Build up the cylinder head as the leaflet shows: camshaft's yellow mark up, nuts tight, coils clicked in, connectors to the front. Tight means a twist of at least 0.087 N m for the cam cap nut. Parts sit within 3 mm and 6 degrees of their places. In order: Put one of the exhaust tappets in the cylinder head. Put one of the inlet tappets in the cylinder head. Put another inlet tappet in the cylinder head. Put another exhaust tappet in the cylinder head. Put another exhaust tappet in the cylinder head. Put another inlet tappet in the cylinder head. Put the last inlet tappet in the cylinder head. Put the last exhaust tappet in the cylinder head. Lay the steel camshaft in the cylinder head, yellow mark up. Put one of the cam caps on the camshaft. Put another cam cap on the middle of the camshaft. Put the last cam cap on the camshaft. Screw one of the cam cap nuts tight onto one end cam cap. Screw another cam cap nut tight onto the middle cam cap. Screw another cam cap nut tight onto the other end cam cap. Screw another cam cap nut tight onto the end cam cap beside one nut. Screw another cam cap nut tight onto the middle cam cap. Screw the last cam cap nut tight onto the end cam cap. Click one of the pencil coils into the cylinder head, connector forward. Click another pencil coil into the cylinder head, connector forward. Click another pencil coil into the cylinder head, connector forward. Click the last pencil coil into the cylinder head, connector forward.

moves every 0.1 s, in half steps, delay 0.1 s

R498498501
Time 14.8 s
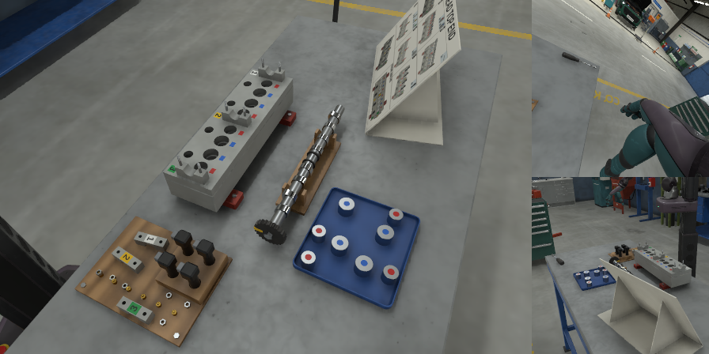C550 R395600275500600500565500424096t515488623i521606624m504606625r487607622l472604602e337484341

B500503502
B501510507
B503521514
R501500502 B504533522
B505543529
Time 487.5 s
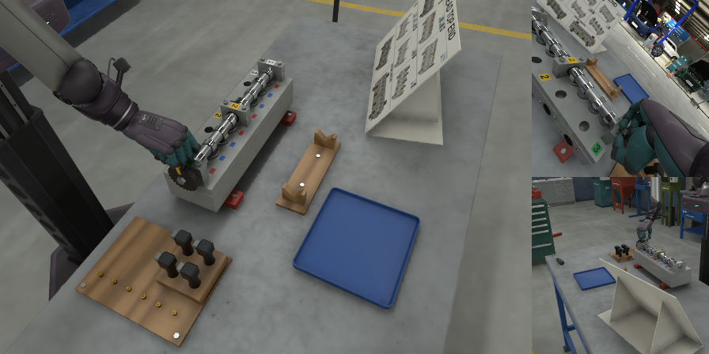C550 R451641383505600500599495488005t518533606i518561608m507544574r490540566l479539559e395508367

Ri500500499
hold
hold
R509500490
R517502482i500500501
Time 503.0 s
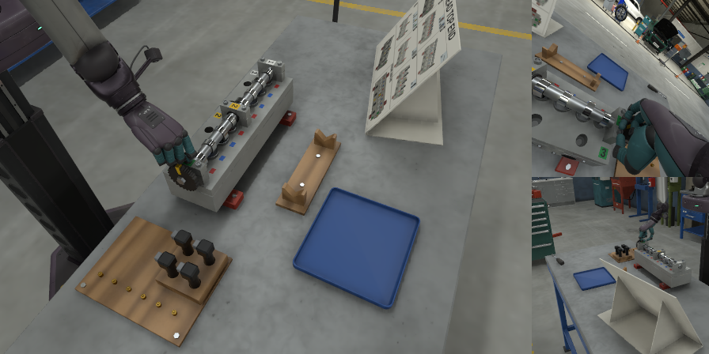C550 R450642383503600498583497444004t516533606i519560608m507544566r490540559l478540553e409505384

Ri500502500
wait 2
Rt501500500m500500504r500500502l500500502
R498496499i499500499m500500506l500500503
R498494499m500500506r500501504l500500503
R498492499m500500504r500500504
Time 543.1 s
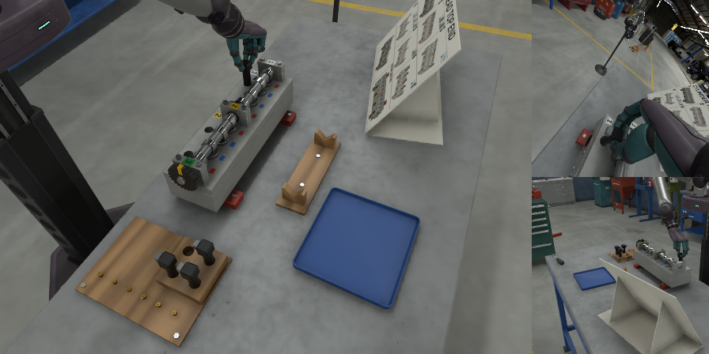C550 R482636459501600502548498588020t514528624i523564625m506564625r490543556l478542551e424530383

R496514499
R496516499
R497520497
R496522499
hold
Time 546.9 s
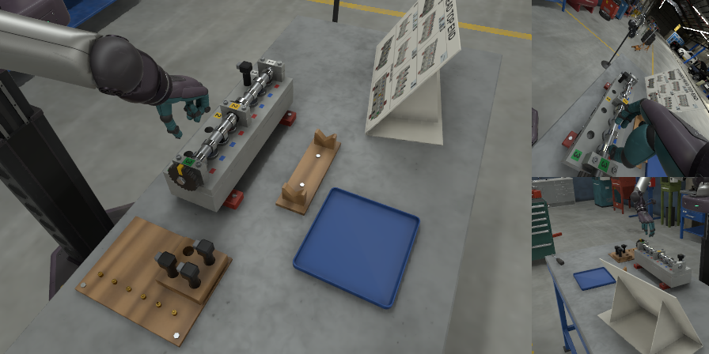C550 R454625387501600501546499589038t514520624i523573625m507573625r490540566l479539560e367532344

R453502376
R460508374500498500500e450532487
R472522375e472544487
R484534376e491554487
R500548380e515560489
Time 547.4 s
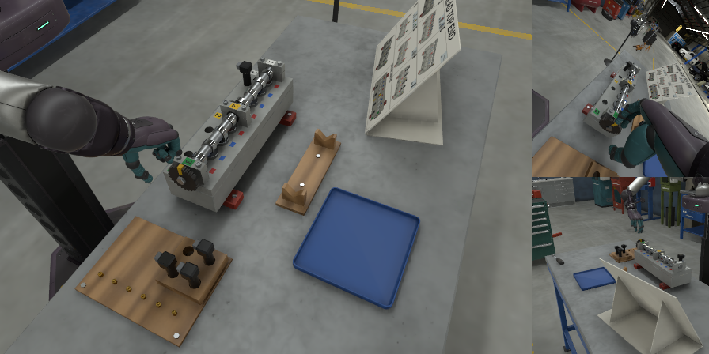C550 R446628358501600501545499589038t514520624i523573625m507573625r490540566l479539560e357539341

R511558387498500501500e533566492
R516572399e545574495
R515580417
R510578445
R505566472
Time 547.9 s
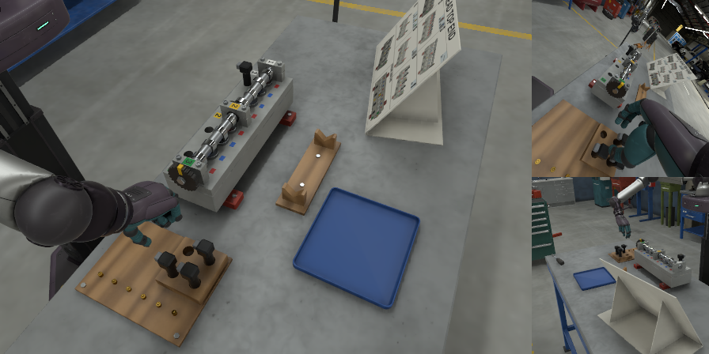C550 R448643337500600501545499589038t514520624i523573625m507573625r490540566l479539560e365555340

R500542492
hold
hold
hold
hold
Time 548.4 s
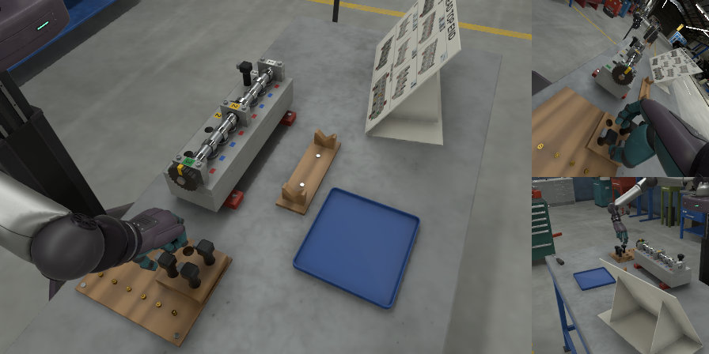C550 R449649335500600500545500589038t514520624i523573625m507573625r490540566l479539560e367558340

hold
hold
R501498504
R503498505
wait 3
R497512503
R497526505
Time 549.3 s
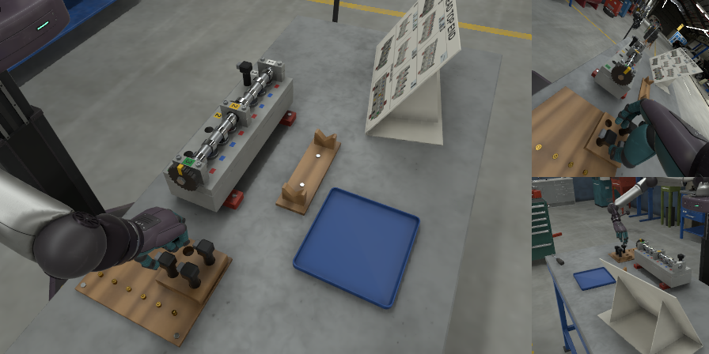C550 R449649336500600500545500589038t514520624i523573625m507573625r490540566l479539560e367558340

R497534505
R497532503
R498522501
hold
hold
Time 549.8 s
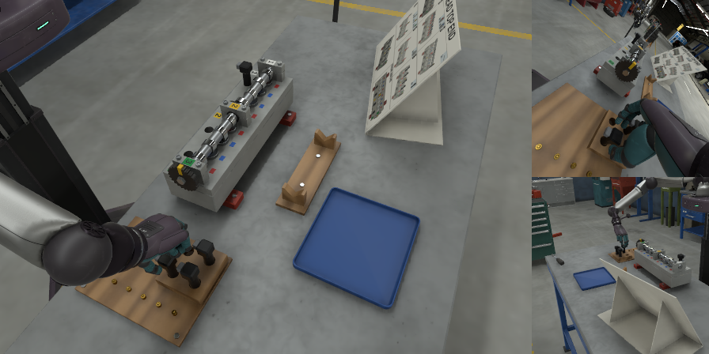C550 R449655336500600500545500589038t514520624i523573625m507573625r490540566l479539560e368562340

Rt501505500i500495500m500495500
hold
Ri500495500m500495500
Rt500504500i500495500m500495500
Rt500504500i500495500m500495500
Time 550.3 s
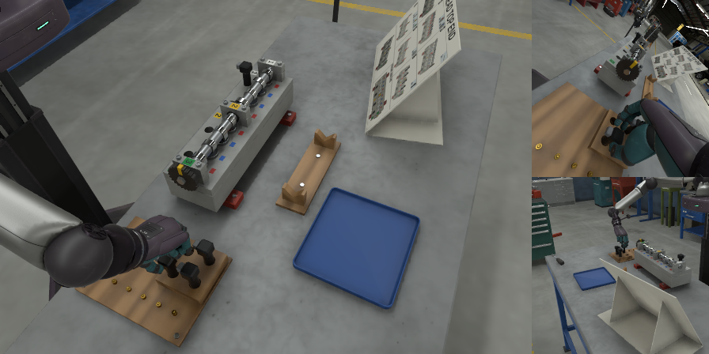C550 R449655336500600500545500589027t515525624i523567625m507567625r490540566l479539560e368562340

Rt500504500i500495500m500495500
Rt500499500i500499500m500497500
Rt500509498i500496499m499497498r500500499l500501499
Rt501518495i499493498m499493497r500500497l501500498
Rt502525492i498489496m499490495l501500497
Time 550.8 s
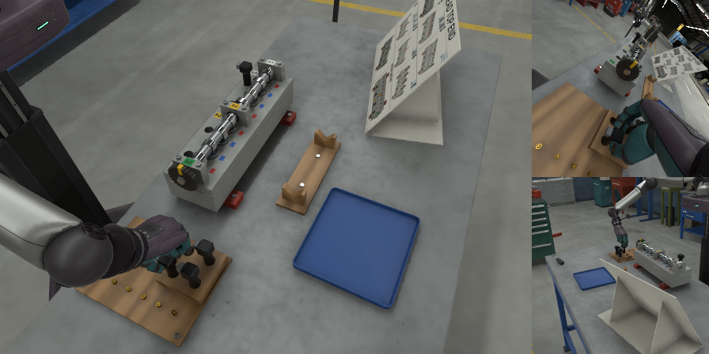C550 R449655336500600500545500589022t515527624i524564626m506564625r490540565l479539559e368562340

Rt502522493r500500497l501500497
Rt502523493i498488496m500489496r500500497
Rr500500497l501500498
Rr500500497l500500498
hold
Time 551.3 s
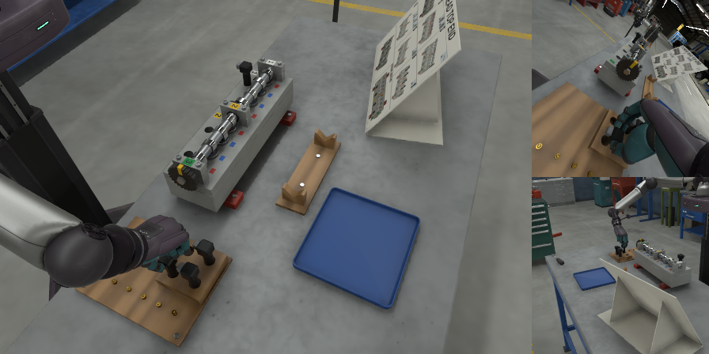C550 R449655336500600500545500589021t515528624i523564625m507564625r491540560l479539554e368562340

Rr500501497l500500498
hold
R499484502
R499460502r499501498l500501499
R499426504
R497396505e478440496
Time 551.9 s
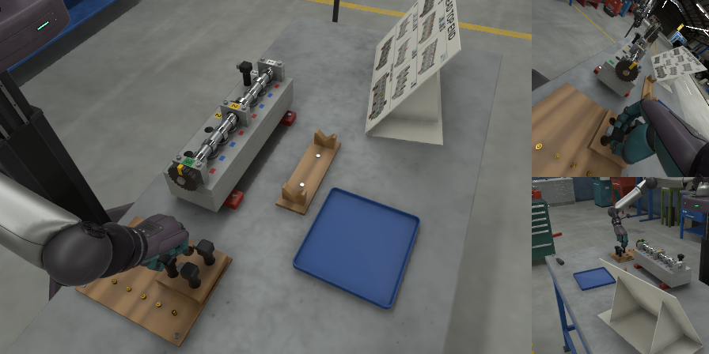C550 R449652336500600500545500589021t515528624i523564625m507564625r490541557l479540552e367558340

R488384522r500502499l500501499
R475394549
R461418581
R449444602
R447462616
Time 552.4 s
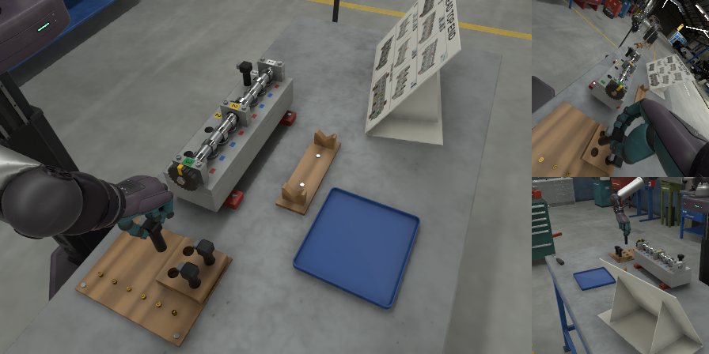C550 R445631345500600499545500589021t515528624i523564625m507564625r490543556l478541551e357542341

R452472624
R466478630e468456510
R484482632
R507486632
R528490631
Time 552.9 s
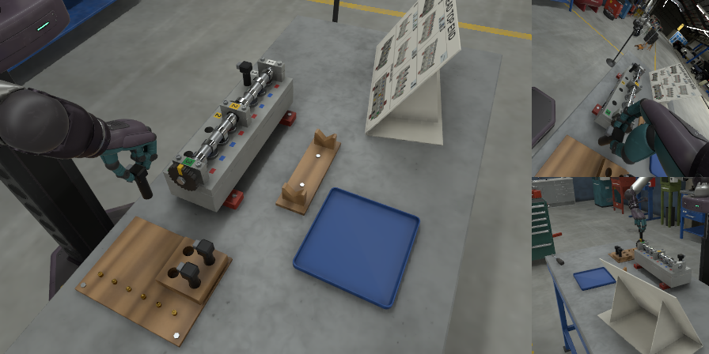C550 R437626371500600499545501589021t515528624i523564625m507564625r490543556l478541551e352532343

R546494627
R554496626
R557498622
R557498622
R560498621
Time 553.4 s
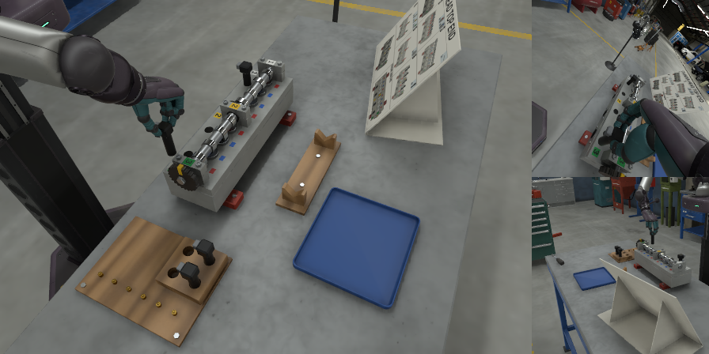C550 R448625398500600500545501589021t515528624i523564625m507564625r490543556l478541551e371526347

R560498621
R560498621e610492547
R560498621e606492552
R561502617e606496560
R564508612e606498569
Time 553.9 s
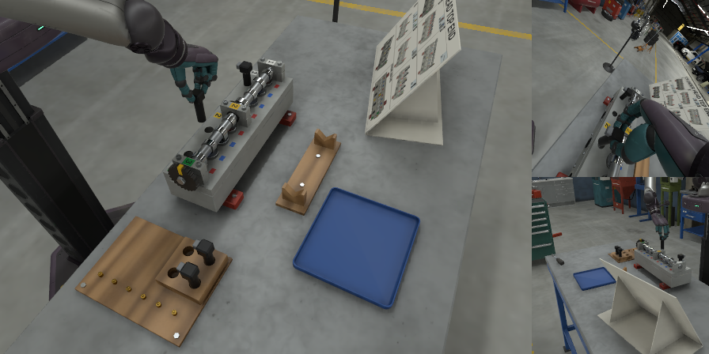C550 R462626426500600500545501590021t515528624i523564625m507564625r490543556l478541551e394524357

R560512596
R551516575
R534514546
R517508523
hold
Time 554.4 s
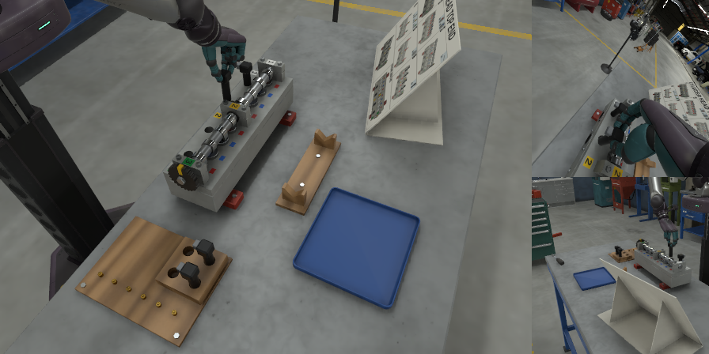C550 R472629440499600500545501589020t515528624i523564625m507564625r490543556l478541551e409525368

hold
hold
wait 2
R497498497
R495498495
hold
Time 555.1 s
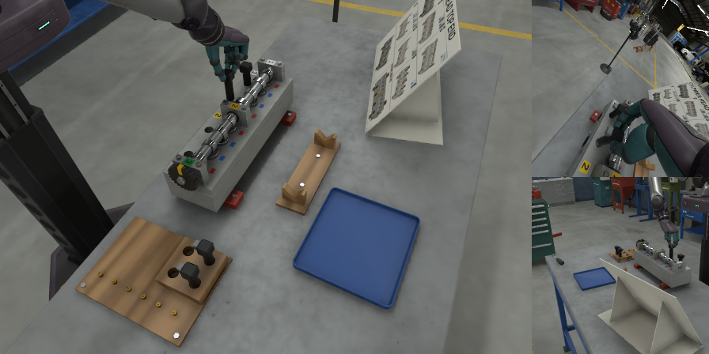C550 R473629440500600500545500589020t515528624i523564625m507564625r490543556l478541551e409526367

hold
Rt503523492m499488495l500501500
hold
hold
R498502501
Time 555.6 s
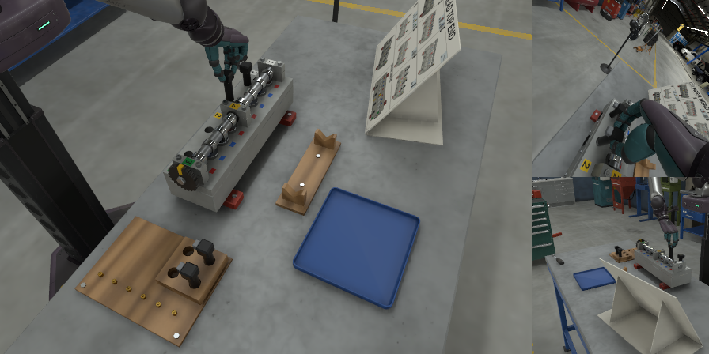C550 R473629440500600500545500589020t515528624i523564625m507564625r490543556l478542551e409526367

R498508501500502500500
R498512501
R498512501
R498510499
R498510499
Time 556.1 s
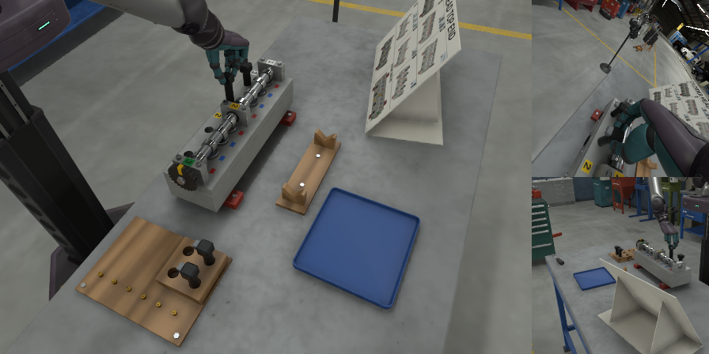C550 R473632441500600500545500589020t515528624i523564625m507564625r490543556l478542551e410527368

R498512499
R496514499
R496514499
R496514499
hold
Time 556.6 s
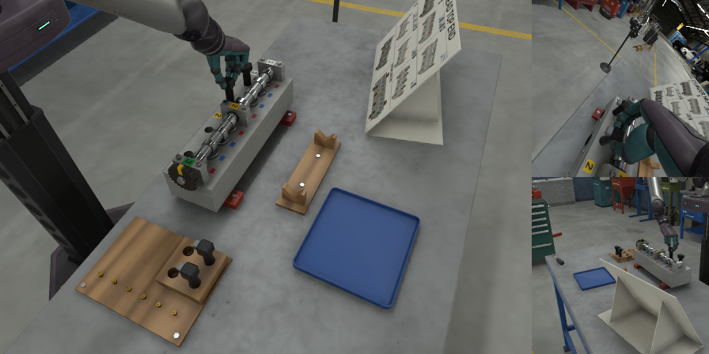C550 R473635440500600500545500589020t515528624i523564625m507564625r490543556l478542551e411529368

hold
hold
Rt501522492i499489496
hold
R498498499
hold
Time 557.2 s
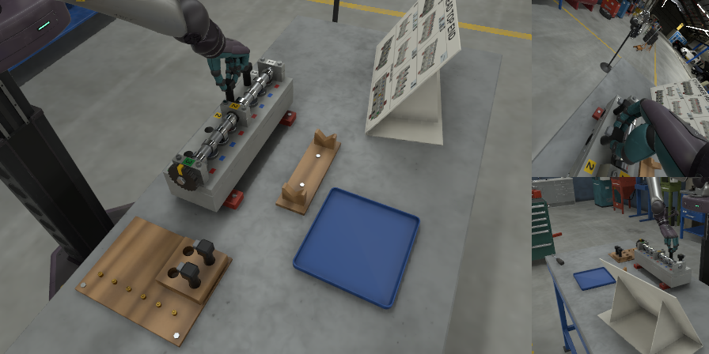C550 R473636440500600500545500589020t515528624i523564625m507564625r490543556l478542551e412529368

R498502499502500501500
R498506499
R497510497
R497514497501500498500
R496516499
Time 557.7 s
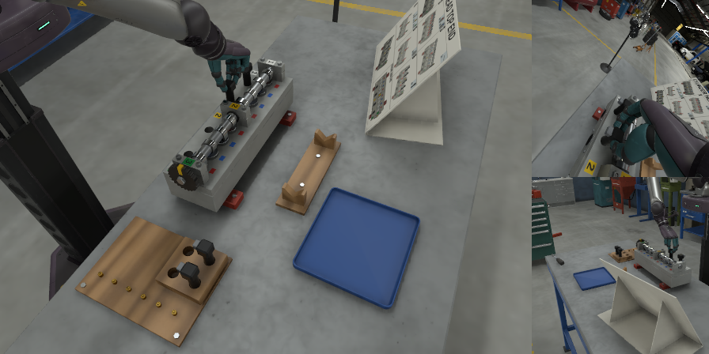C550 R473637440500600501545500589020t515528624i523563625m507564625r490543556l478542551e412531367

R496518499
R496522499
R497522497
hold
R499514498
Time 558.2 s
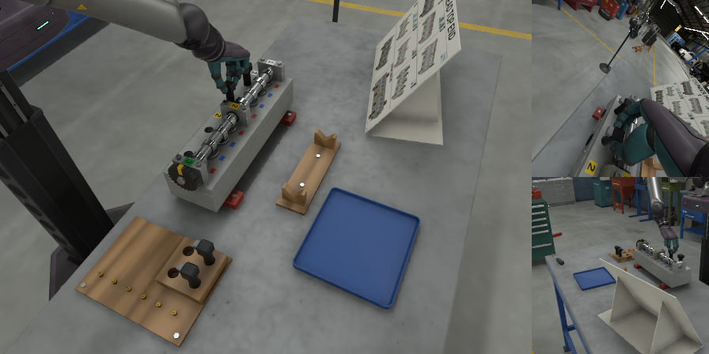C550 R473638441501600501546499589020t515528624i523563624m507563624r490543556l478542551e412532367

R497502497
R497494497
R497492497
R499490498
hold
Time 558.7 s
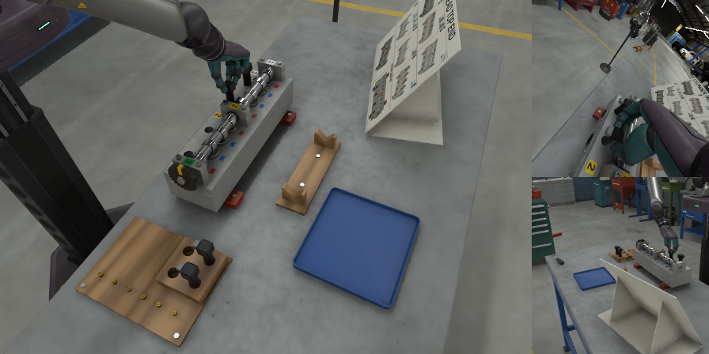C550 R473637440500600501545499589021t515528624i524563625m507563625r490543556l478542551e412531367

hold
R498496499t502517496i499491498m499492497
Rt500506499i500497499m500497499
R498498499t500499500i500501500m500501500
Rt500497500i500503500m500503500
Rt500495500i500505500m500505500
R497494497t500494500i500508500m500509500r500498504l501498502
R495470495t500496500i500506500m500506500r500499503l500499502
